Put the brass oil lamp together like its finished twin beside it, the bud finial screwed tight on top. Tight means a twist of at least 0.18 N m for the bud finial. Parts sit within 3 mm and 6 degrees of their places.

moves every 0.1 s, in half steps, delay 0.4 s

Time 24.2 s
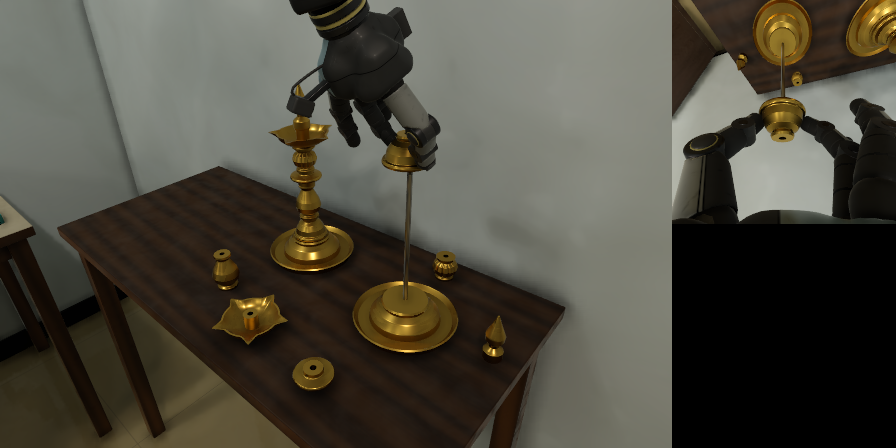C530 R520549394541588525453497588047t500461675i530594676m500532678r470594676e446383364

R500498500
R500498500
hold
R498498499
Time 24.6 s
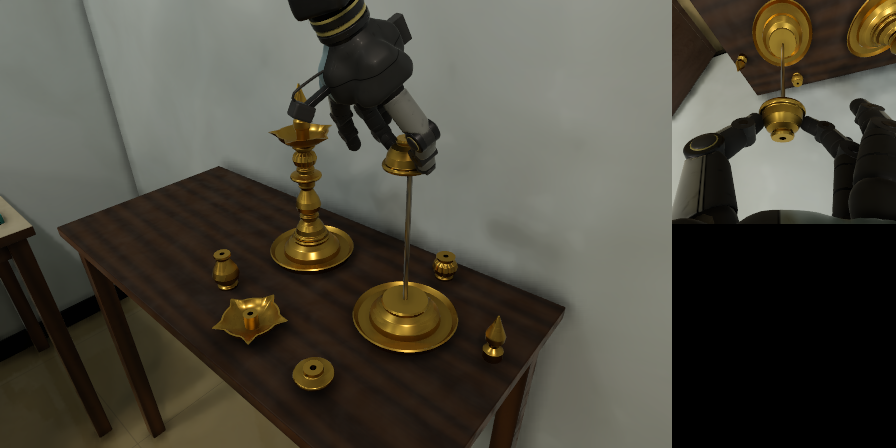C530 R520550394541588525453497588047t500461675i530594676m500532678r470594676e447384365

Rt500527492m500459482
hold
hold
hold
R498500499
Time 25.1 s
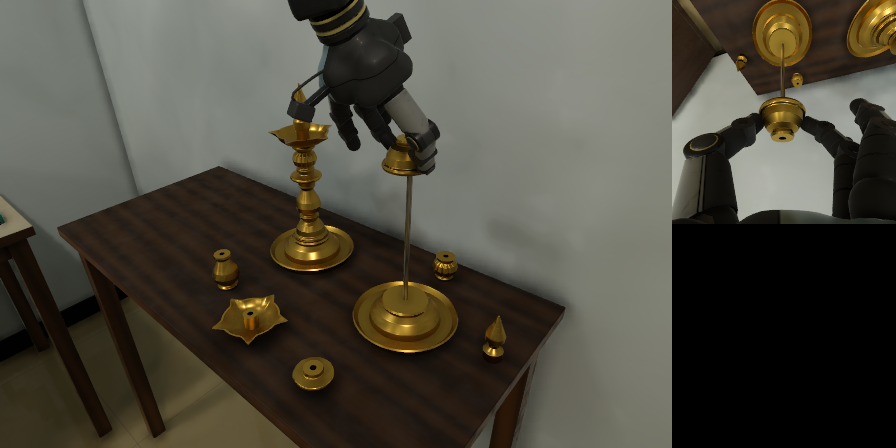C530 R520550394541588525453497588047t500461675i530594676m500532678r470594676e447384365

hold
R500502500
hold
R500500500
R500498500
R501498498
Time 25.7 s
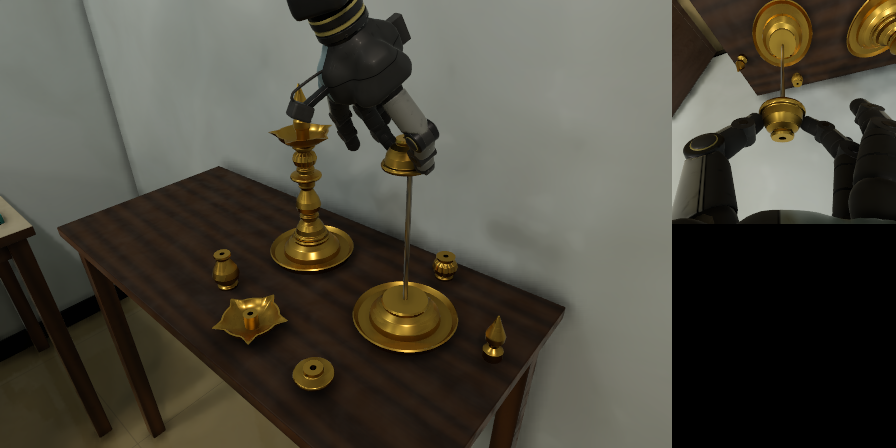C530 R520550394541588525453497588047t500461675i530594676m500532678r470594676e446383365

R499496497
R497494501
R497496503
R499500502
R500502500
hold
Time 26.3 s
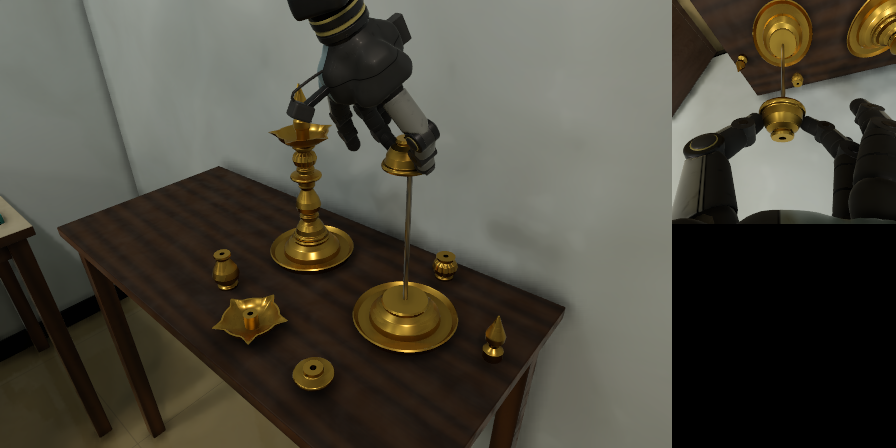C530 R520550394541588525453497588047t500461675i530594676m500532678r470594676e446383364

R498502499
hold
hold
R501500498
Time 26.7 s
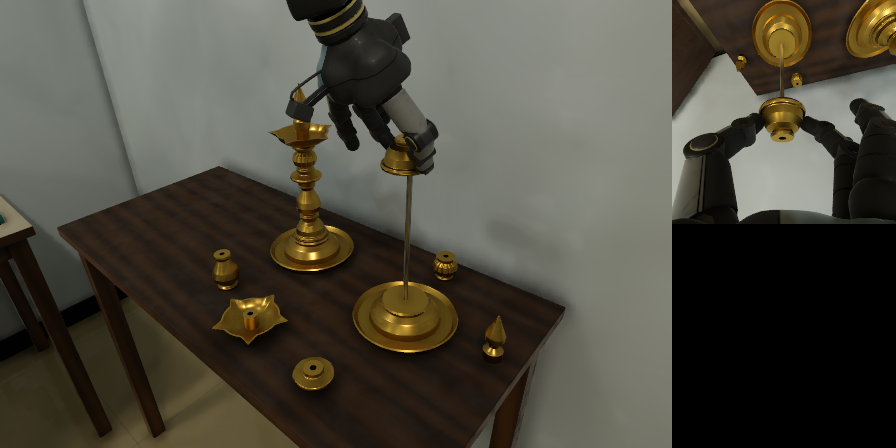C530 R520550394541588525454497588047t500461675i530594676m500532678r470594676e446383365

R504498500
R506498502
R504496501
R501494498
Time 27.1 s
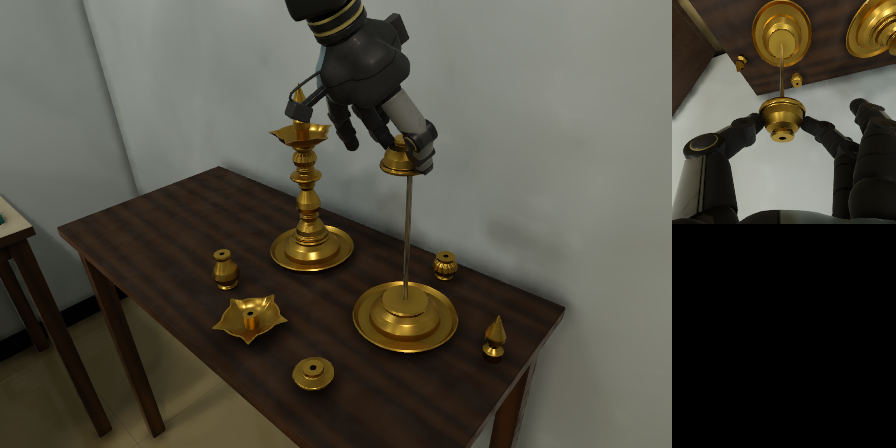C530 R520550394541588525453497588047t500461675i530594676m500532678r470594676e446383365

R500496496
R499500497
R498502499
R498502499
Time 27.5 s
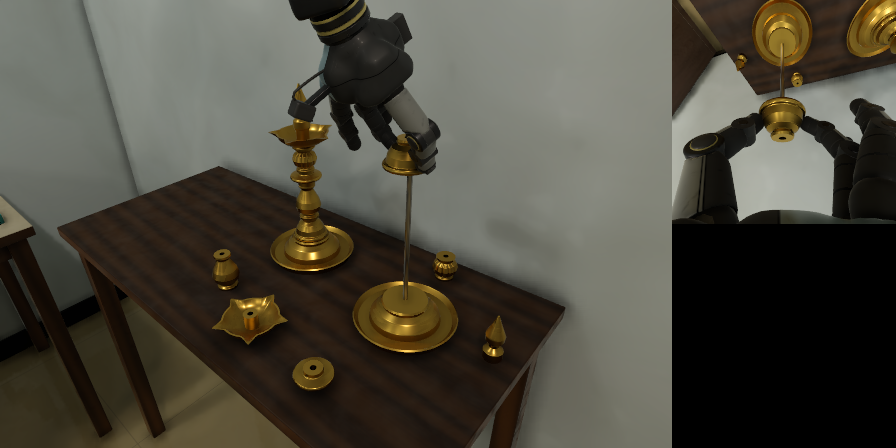C530 R520550394541588525453497588047t500461675i530594676m500532678r470594676e447383364

hold
R500502500
hold
R500498500
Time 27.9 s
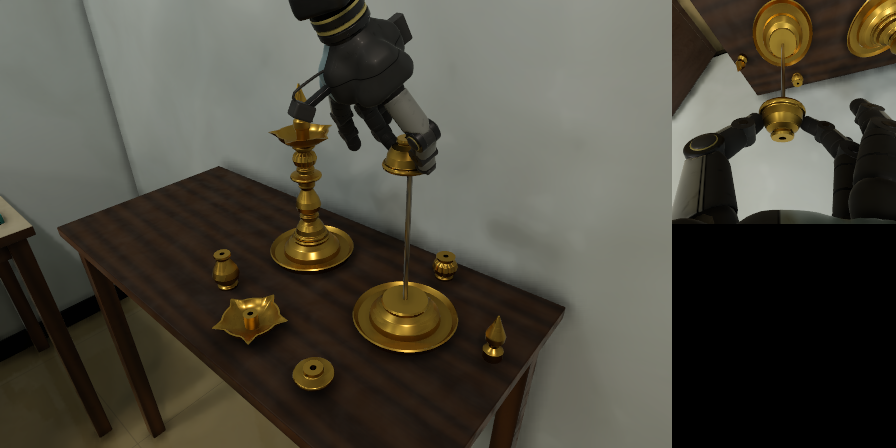C530 R520550394541588525453497588047t500461675i530594676m500532678r470594676e447384365

R501498498
hold
R497496497
R496496499
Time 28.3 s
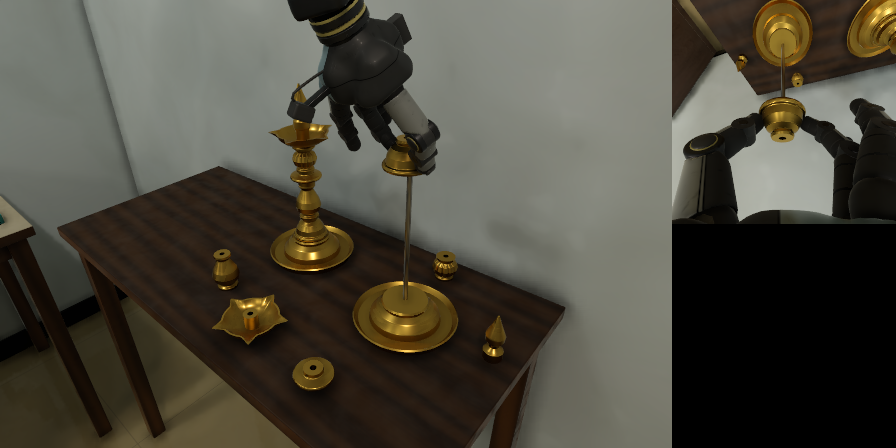C530 R520550394541588525453497588047t500461675i530594676m500532678r470594676e447384365

hold
R500500500
R500502500
R498502499
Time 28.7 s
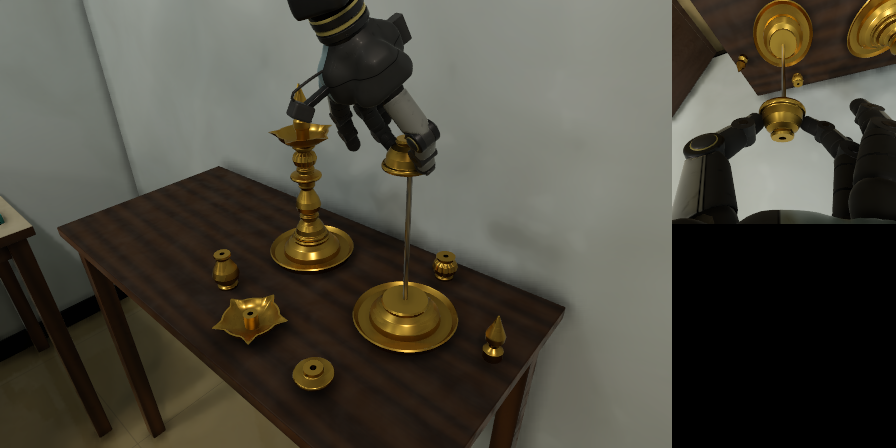C530 R520550394541588525453497588047t500461675i530594676m500532678r470594676e446383364

R500502500
hold
R499500502
R497498501
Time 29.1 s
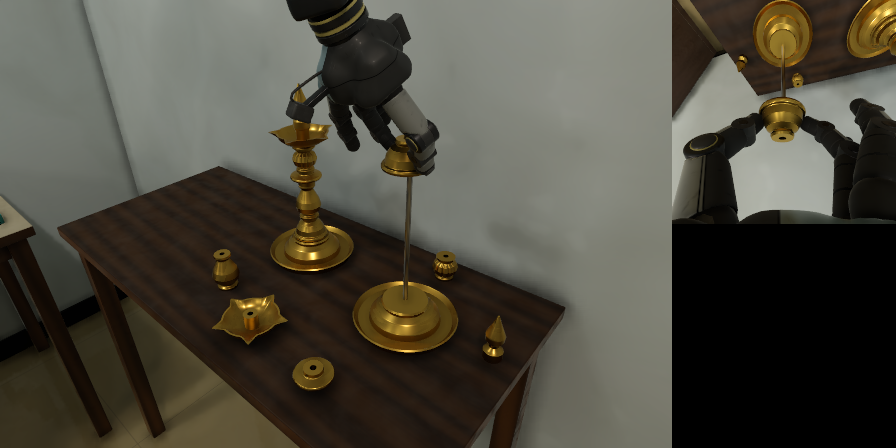C530 R520550394541588525453497588047t500461675i530594676m500532678r470594676e446383365

R499498502
R500496504
R499494504
R497498501
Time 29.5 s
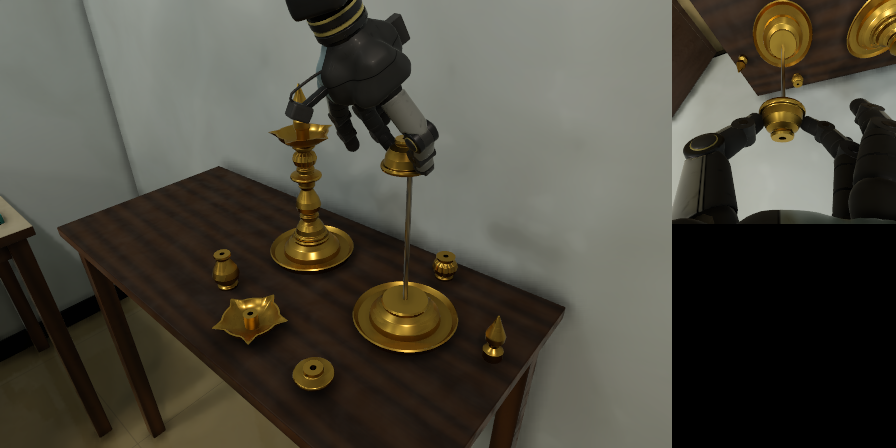C530 R520550394541588525454497588047t500461675i530594676m500532678r470594676e446383365

hold
R501502498
R500502500
hold
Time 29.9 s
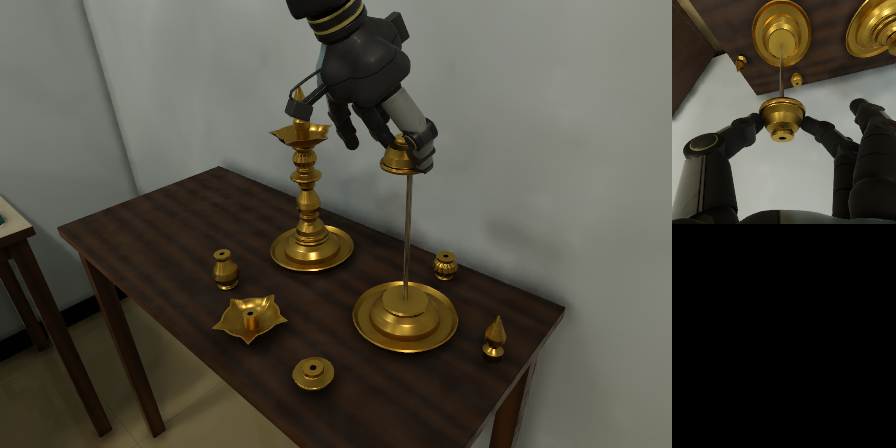C530 R519550394541588525454497588047t500461675i530594676m500532678r470594676e446383365

R501502498
R501500498
R504498501
hold
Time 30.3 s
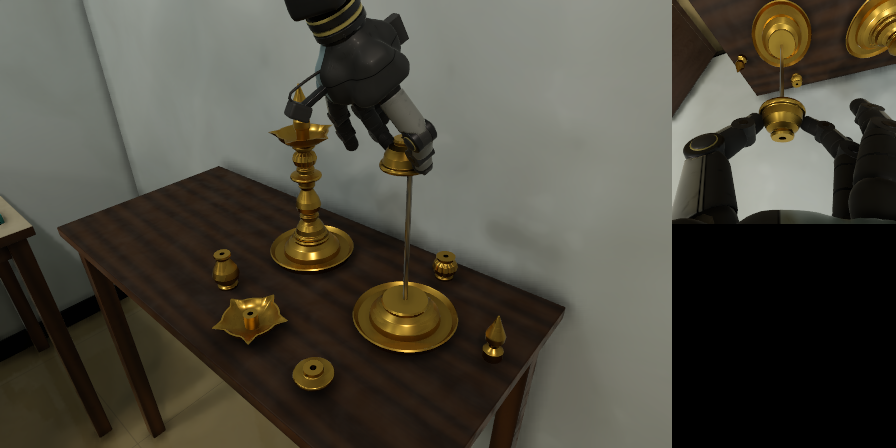C530 R519550394541588525453497588047t500461675i530594676m500532678r470594676e446383365

R503496503
hold
R500498500
hold
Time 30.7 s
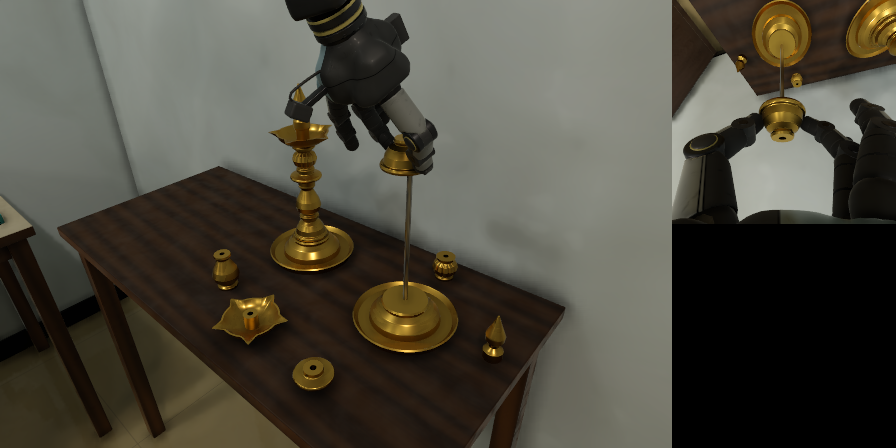C530 R520550394541588525453497588047t500461675i530594676m500532678r470594676e446383365

R498502499
R498502499
R498502499
hold
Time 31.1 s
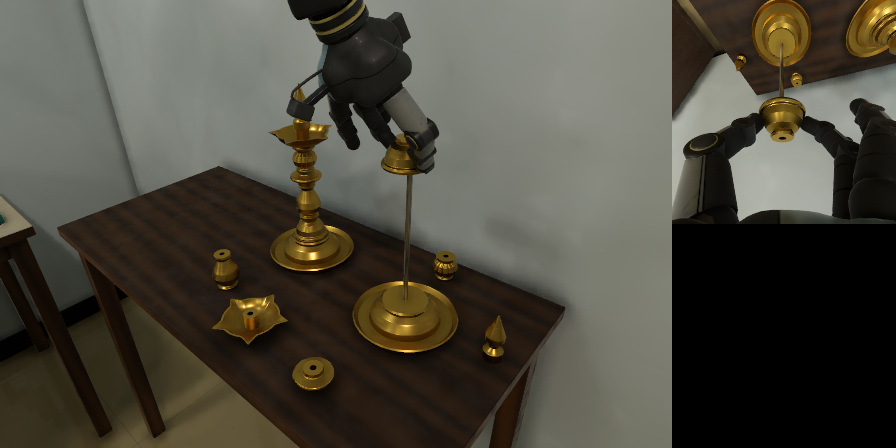C530 R520550395541588525453497588047t500461675i530594676m500532678r470594676e446383365

R503500499
R505498498
hold
R504496500
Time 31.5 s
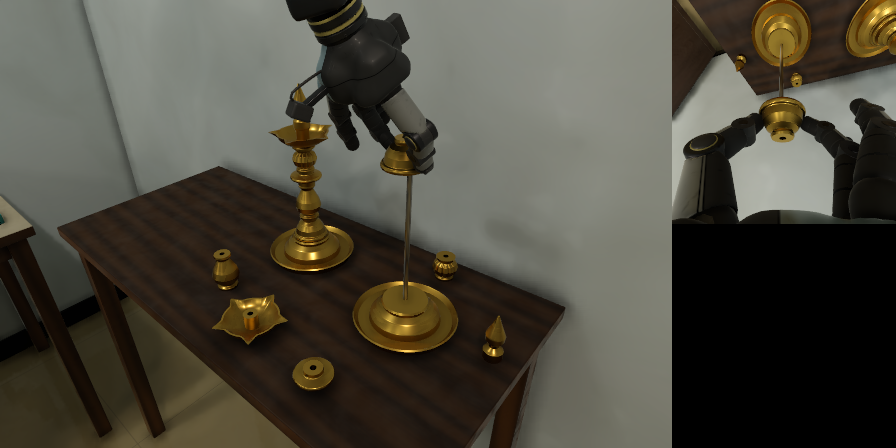C530 R520550395541588525453497588047t500461675i530594676m500532678r470594676e446384365

R501496498
R498498499
R498500499
R500502500
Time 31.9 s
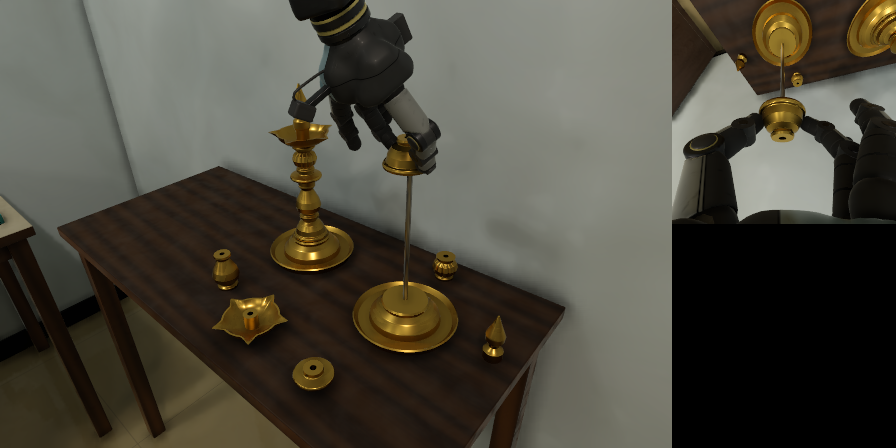C530 R521550394541588525453497588047t500461675i530594676m500532678r470594676e447384364

R500502500
hold
R498502499
R501500498
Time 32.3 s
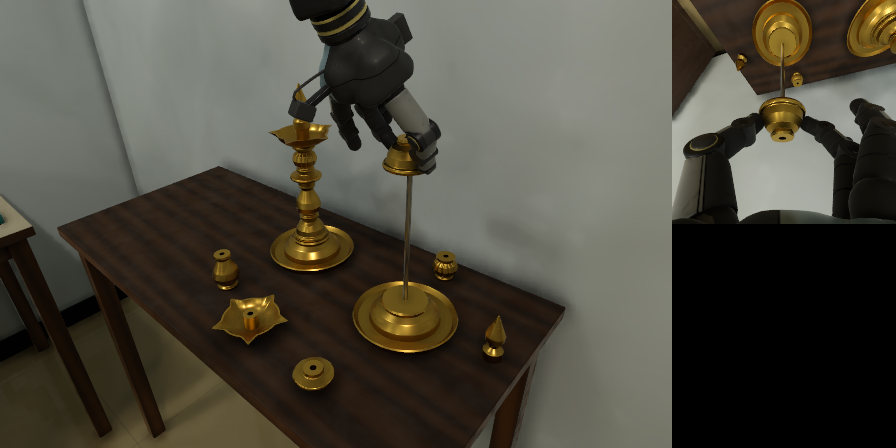C530 R521550394541588525453497588047t500461675i530594676m500532678r470594676e447384365

R501498496
hold
R501496498
R499496497
R499498497
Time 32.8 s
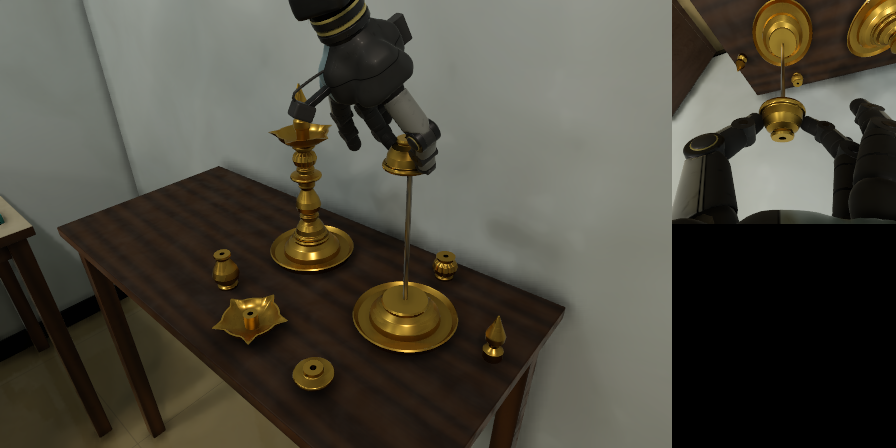C530 R521550394541588525453497588047t500461675i530594676m500532678r470594676e447384364

R499500497
R500502500
R500502500
hold
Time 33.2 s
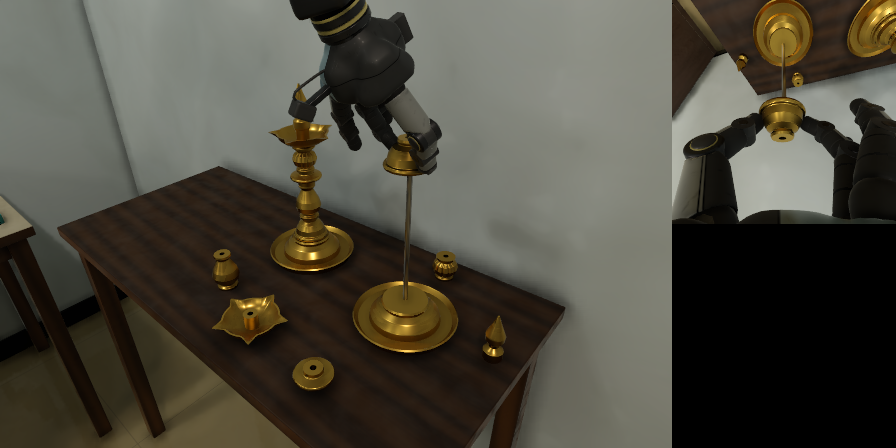C530 R521550394541588525453497588047t500461675i530594676m500532678r470594676e447383364

R499502502
R498498499
hold
R498498499
R498496499
R498496499
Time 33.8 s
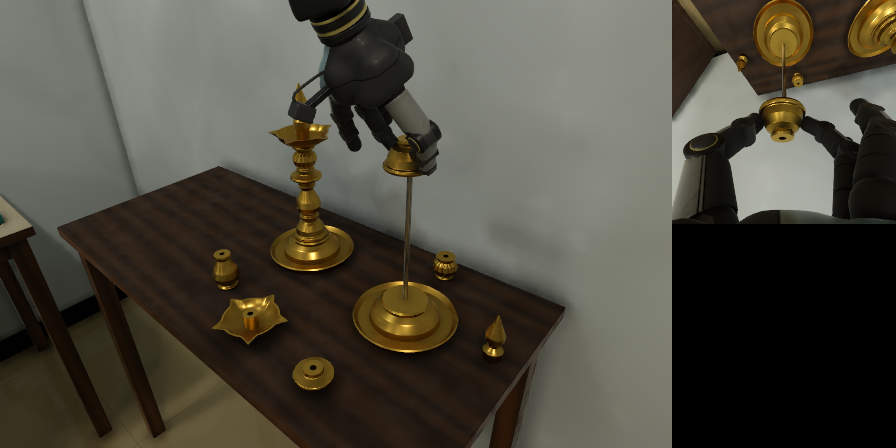C530 R520550393541588525453497588047t500461675i530594676m500532678r470594676e447383364

R498498499
R498500499
R500502500
R500502500
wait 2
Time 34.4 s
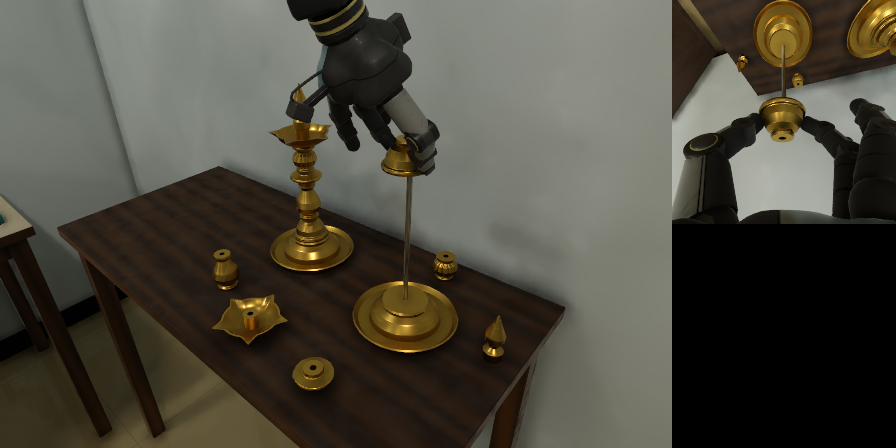C530 R520550393541588525453497588047t500461675i530594676m500532678r470594676e446383364

R500498500
R497498501
hold
R497496501
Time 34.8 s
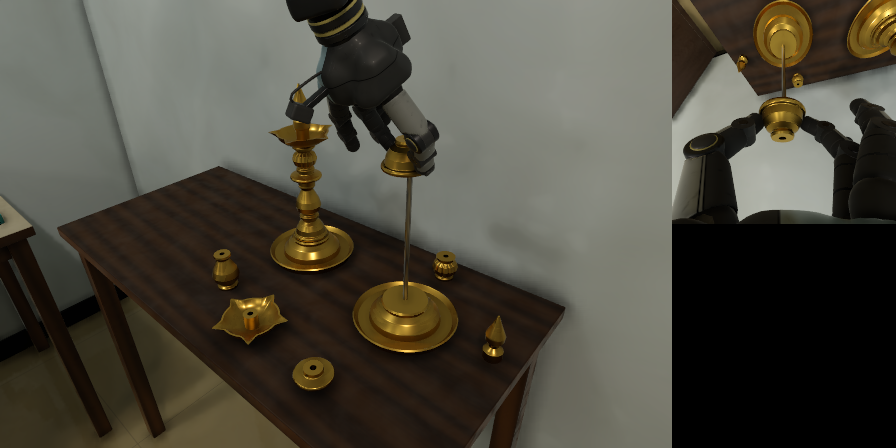C530 R520550393541588525453497588047t500461675i530594676m500532678r470594676e447383364

R497496501t500527493m500458481
R497498501
R500500500
R500502500
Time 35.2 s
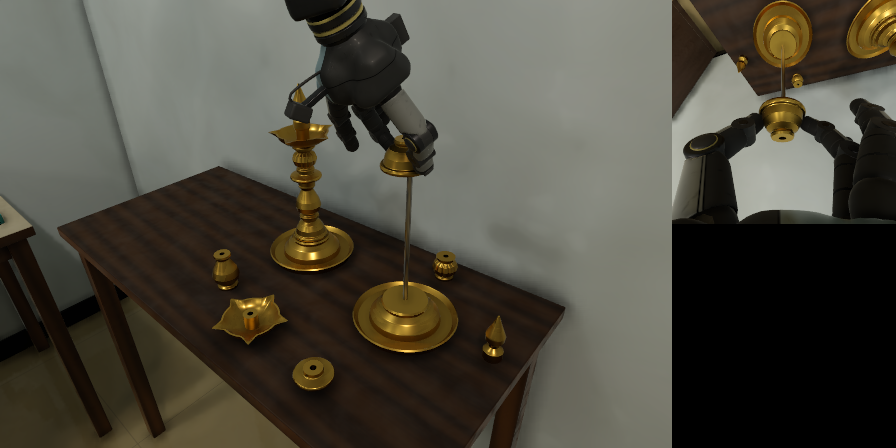C530 R519550394541588525453497588047t500461675i530594676m500532678r470594676e446383365

R500502500
R501502498
R501502498
R500498500
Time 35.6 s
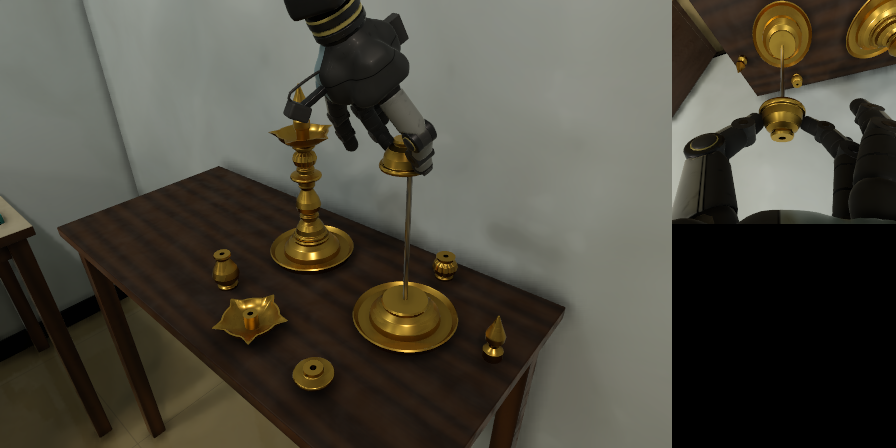C530 R519550394541588525453497588047t500461676i530594676m500532678r470594676e446383365

R499498502
R500498504
R500496504
hold
R500498500
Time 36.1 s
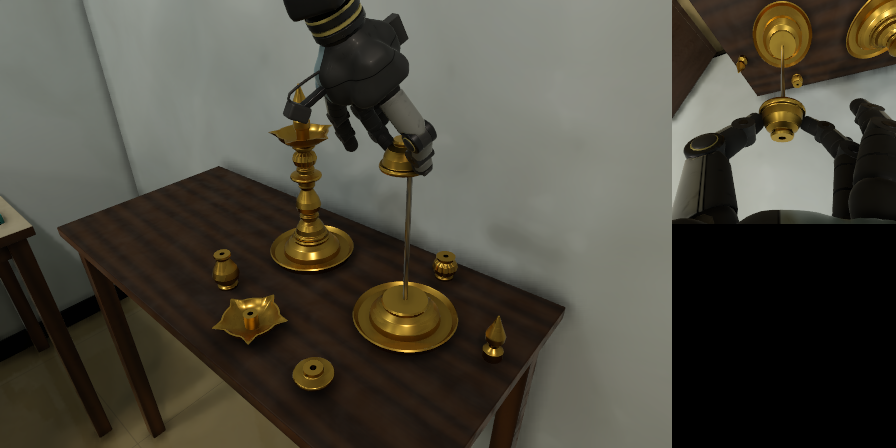C530 R519550394541588525453497588047t500461676i530594676m500532678r470594676e446383365

R498500499
R498502499
R500502500
R499502497
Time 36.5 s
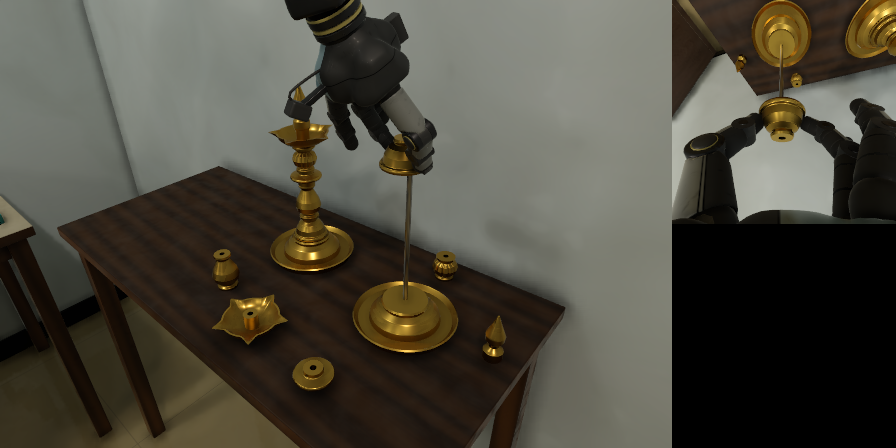C530 R519550394541588525454497588047t500461676i530594676m500532678r470594676e446383365

hold
R502498501
R505498504
R504498501
R502496501
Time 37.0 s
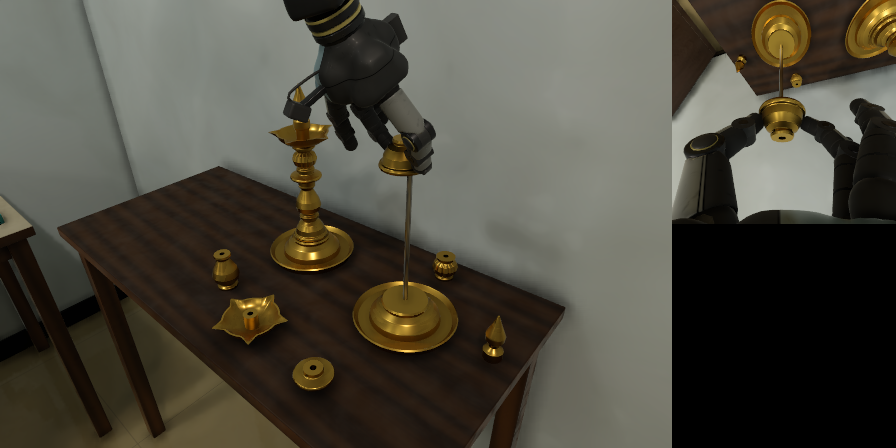C530 R519550394541588525453497588047t500461676i530594676m500532678r470594676e446383365

hold
R499498502
R497500501
R498502499
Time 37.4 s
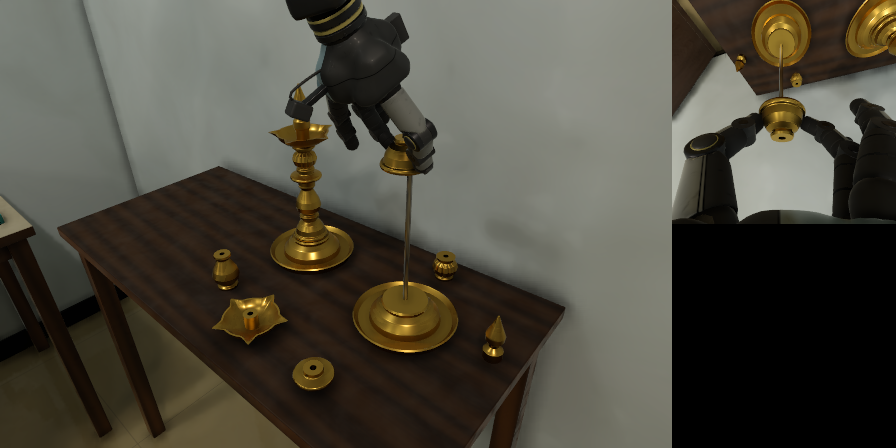C530 R520550395541588525454497588047t500461676i530594676m500532678r470594676e446383365

hold
R501502498
hold
R500500500
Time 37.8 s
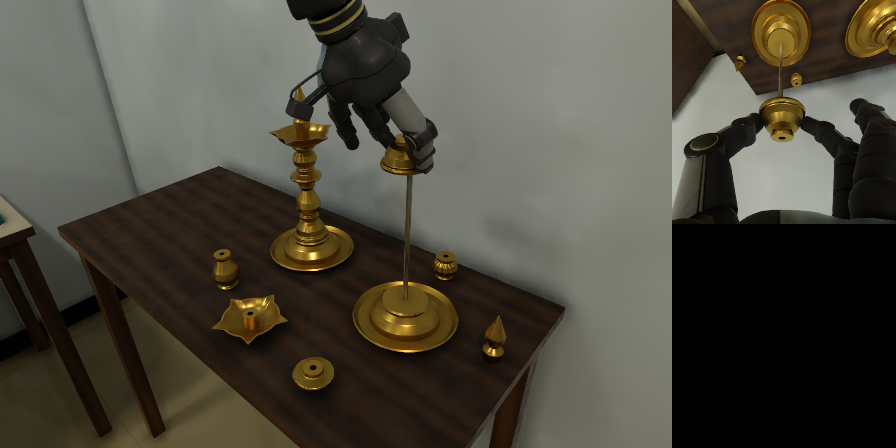C530 R520550395541588525453497588047t500461676i530594676m500532678r470594676e446384365

R503498499
R504498500
R506496500
hold
R499498502
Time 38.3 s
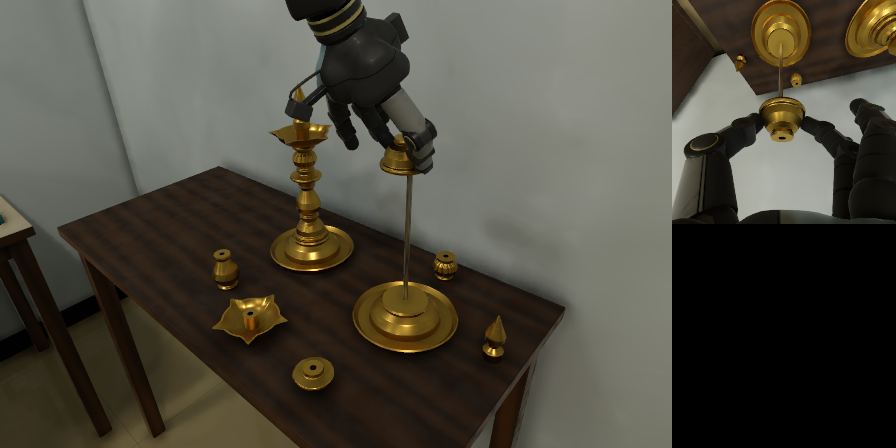C530 R520550395541588525453497588047t500461676i530594676m500532678r470594676e446383365

R497502501
hold
R498502499
R499502497
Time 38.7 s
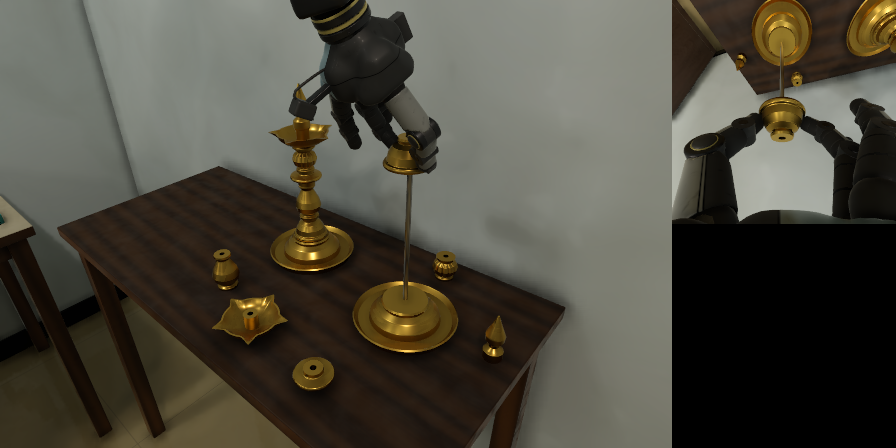C530 R521550395541588525453497588047t500461676i530594676m500532678r470594676e446383365

R501500498
R503498497
hold
R503496497
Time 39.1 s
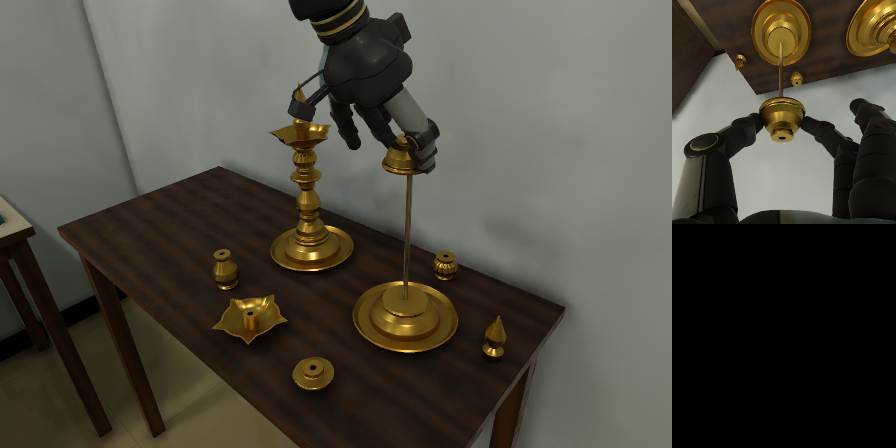C530 R520550395541588525453497588047t500461676i530594676m500532678r470594676e446384365

hold
R500498500
hold
R498502499
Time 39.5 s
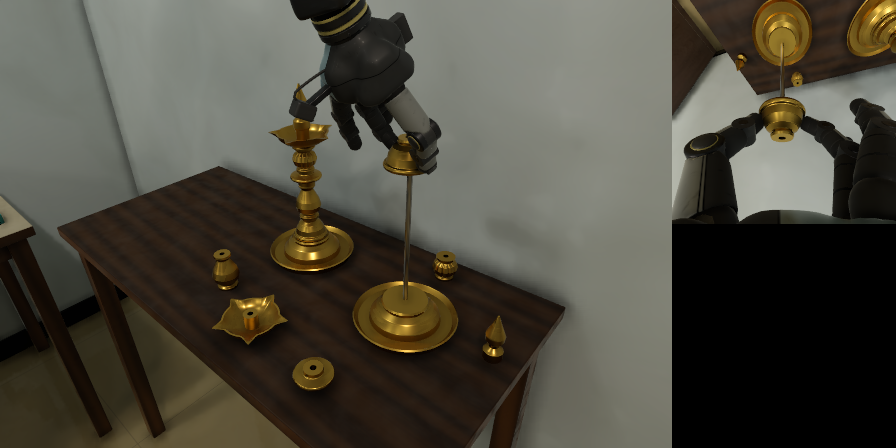C530 R521550395541588525453497588047t500461676i530594676m500532678r470594676e447384365

R498502499
R498502499
R500502500
R501500498
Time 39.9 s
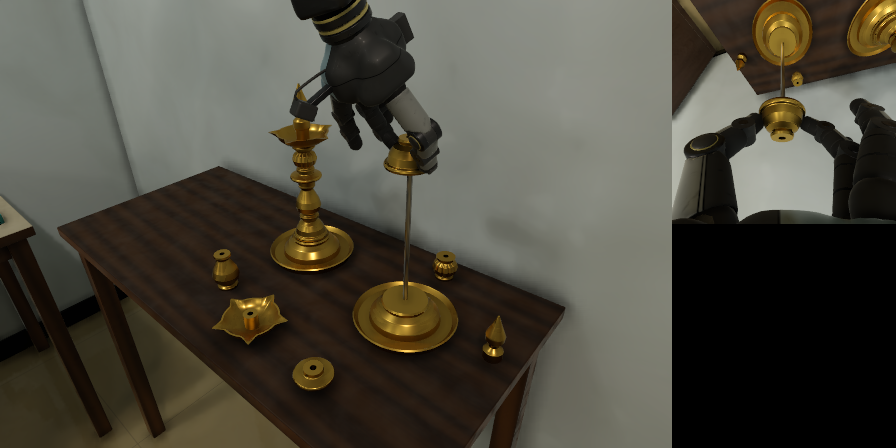C530 R521550395541588525453497588047t500461676i530594676m500532678r470594676e447384365

R503498497
hold
R501496496
R500496496
R499498497
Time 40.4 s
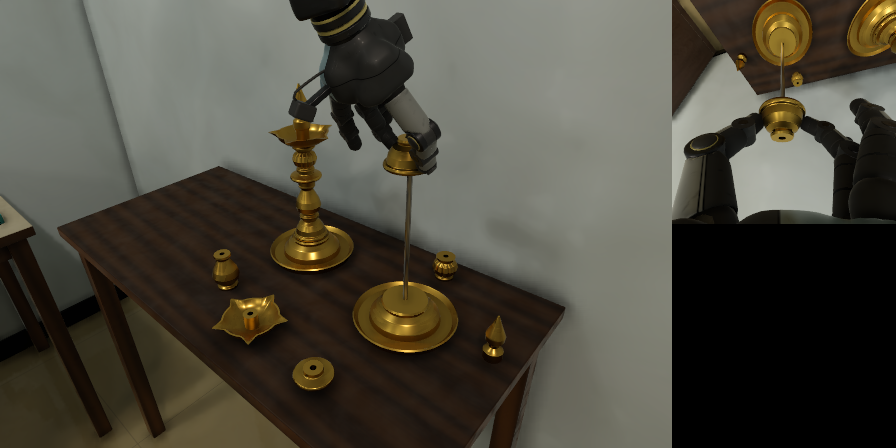C530 R521550394541588525453497588047t500461676i530594676m500532678r470594676e447384364

R498502499
hold
R500502500
R499502502
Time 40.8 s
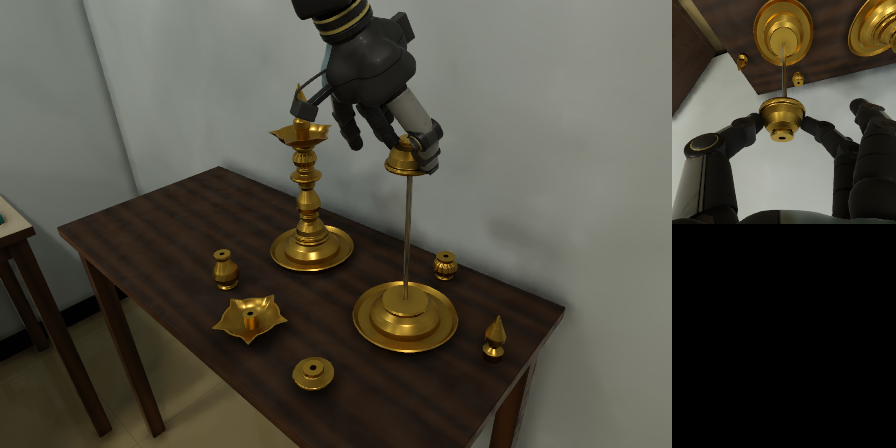C530 R521550394541588525454497588047t500461676i530594676m500532678r470594676e447383364

R498500499
R499498497
hold
R499496497
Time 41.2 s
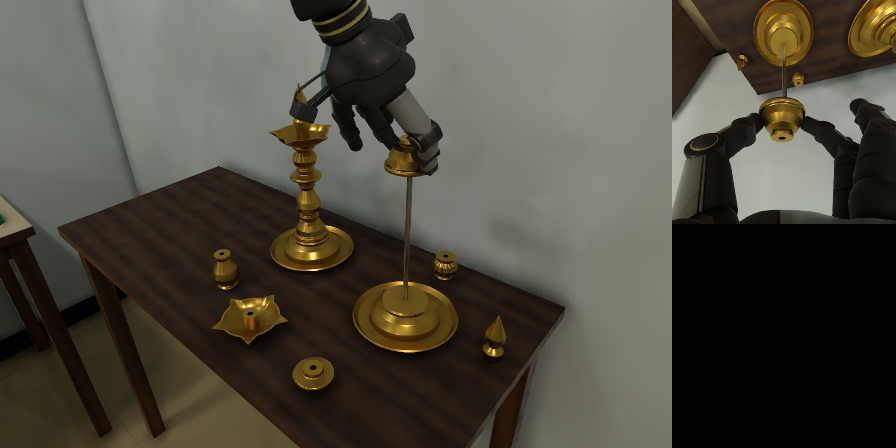C530 R521550394541588525453497588047t500461676i530594676m500532677r470594676e447384364

hold
R498498499
hold
R501500498
hold
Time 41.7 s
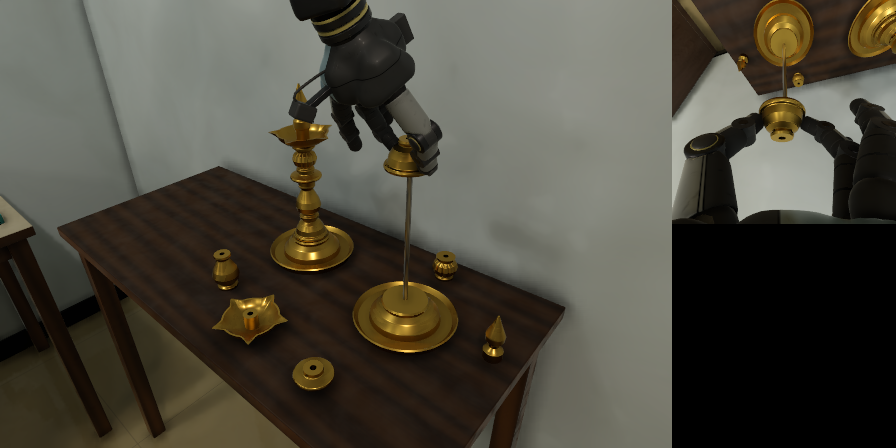C530 R521550393541588525453497588047t500461676i530594676m500532678r470594676e447383364

hold
hold
hold
R499496502
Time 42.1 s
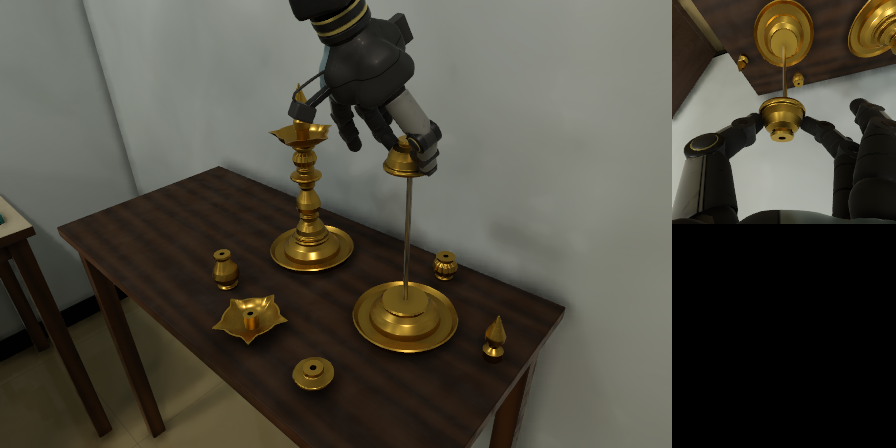C530 R521550393541588525453497588047t500461676i530594676m500532678r470594676e447383364

R499494502501500498500
R501492503501500496500
R500492504
R502494505501500496500
R502498505
R500504504
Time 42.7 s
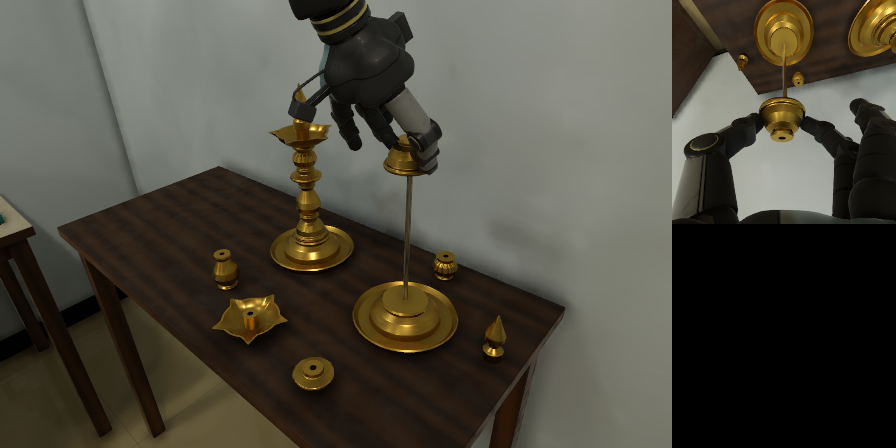C530 R521549393542587525453497588047t500461676i530594676m500532678r470594676e446383365

R501504503501500498500
R502504501
R500504500
R500504500
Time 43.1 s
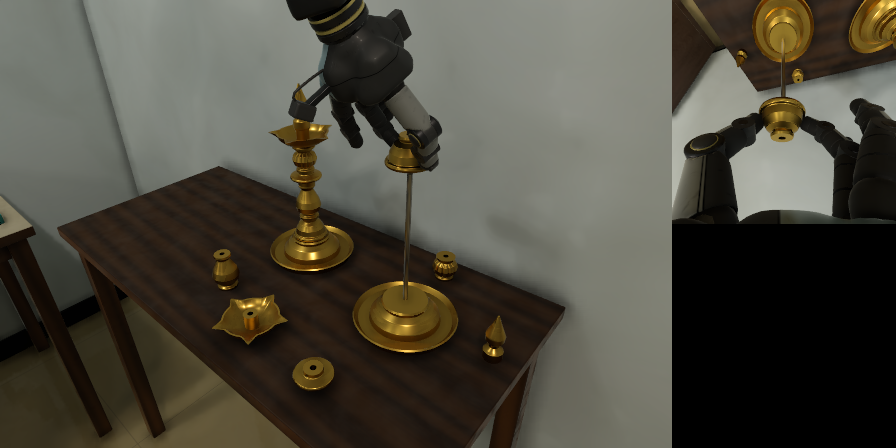C530 R521549395543586526453497588047t500461676i530594676m500532678r470594676e445384367

R498504499
R498504499
R498504499
R501504498
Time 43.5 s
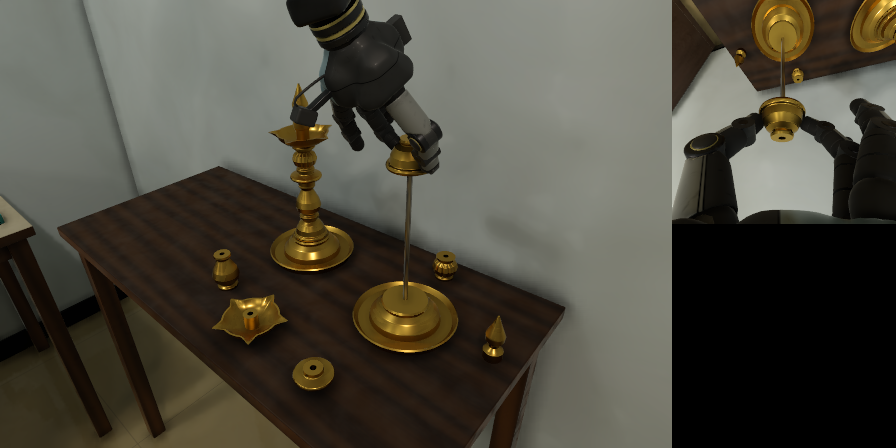C530 R521551395544586526453497588047t500461676i530594676m500532678r470594676e446385368

R501502498
R500500500
hold
hold
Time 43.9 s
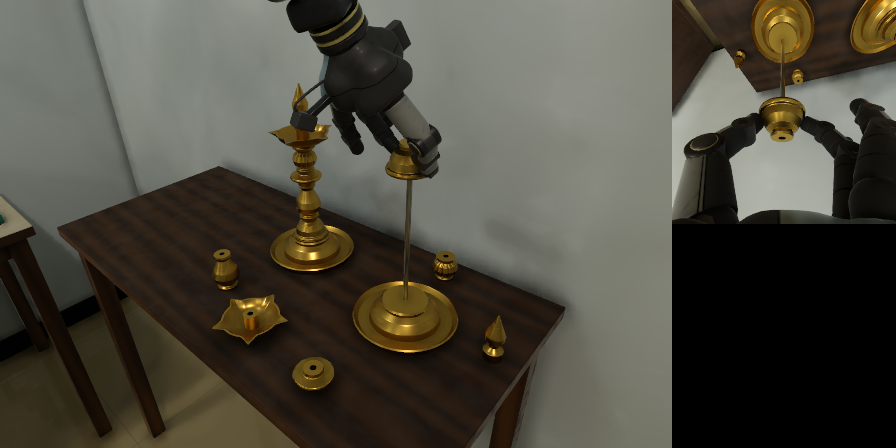C530 R521552395544586526453497588047t500461676i530594676m500532678r470594676e447386369

R498508499
R498520499
R500540500
R501560498
R499576497
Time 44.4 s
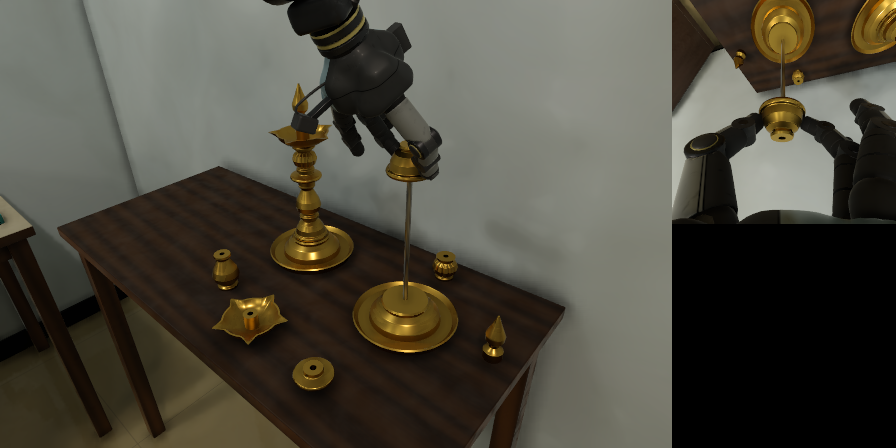C530 R521553395544586526453497588047t500461676i530594676m500532678r470594676e447387370

R499586497
R499590497
R499592497
R499592497
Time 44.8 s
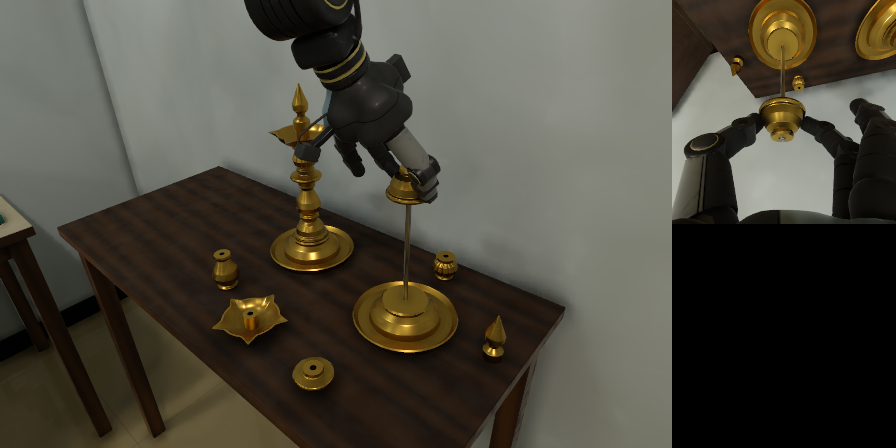C530 R522563395544586526453497588047t500461676i530594676m500532678r470594676e451393375

R499590497
R497584497
R499578497
R499566497
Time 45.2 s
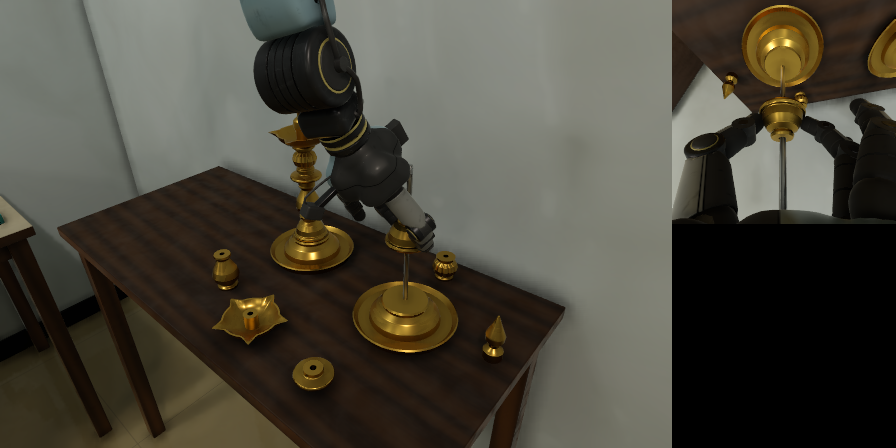C530 R522586395544586526453497588047t500461676i530594676m500532678r470594676e462415389

R499550497
R499532497
R499518497
R499508497
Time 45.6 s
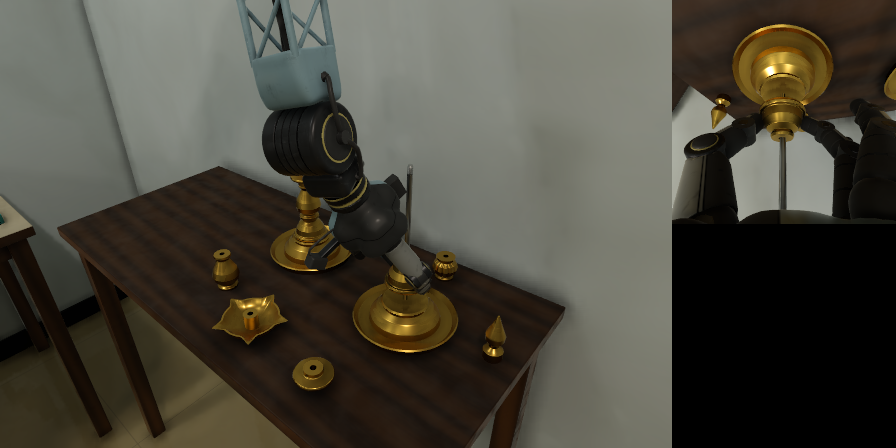C530 R522601395544586526453497588047t500461676i530594676m500532678r470594676e466428395

R499502497
hold
hold
R499502497t500514497m500478493
